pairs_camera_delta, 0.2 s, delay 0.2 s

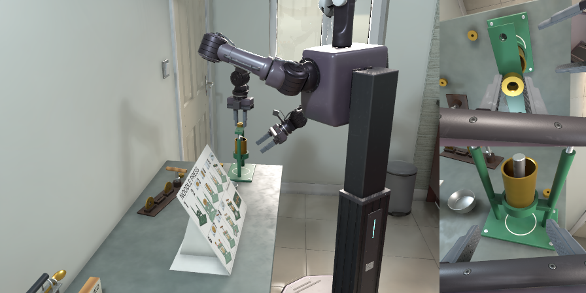R 188 -1 1876, -80 59 13, -10 -35 93, 93. L 94 -103 1844, 3 94 35, 89 13 -43, 29. Base. Camera 809, -3 -93 -36

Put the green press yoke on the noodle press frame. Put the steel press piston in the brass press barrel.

R: position x=+0 y=+0 z=+0 | L: position x=+1 y=+15 z=+6 grip=-29 | base forward=+0 left=+0 turn_left=+0.0
